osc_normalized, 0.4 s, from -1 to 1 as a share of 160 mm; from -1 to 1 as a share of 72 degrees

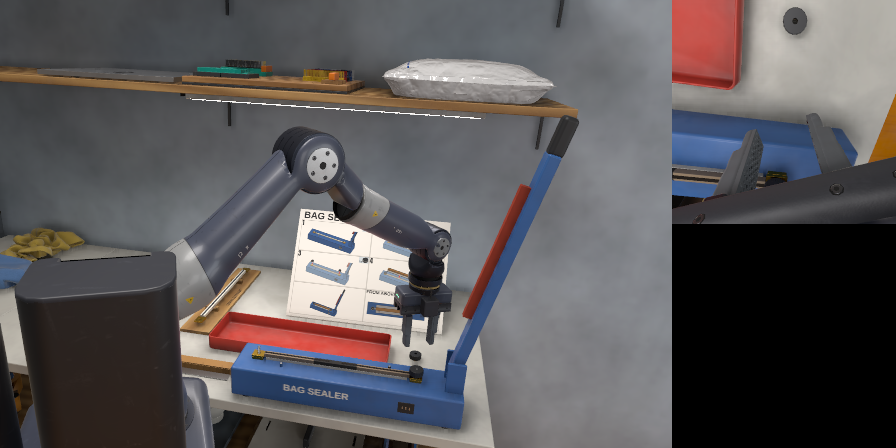R 194 -553 114, 0 0 -100, -6 -100 0, 44. Base. Camera -655 -75 685, 90 -30 -32, -30 -95 5

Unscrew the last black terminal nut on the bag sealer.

[-0.247, 0.125, 0.140, -0.003, 0.005, -0.566, 0.20, 0.000, 0.000, 0.000]
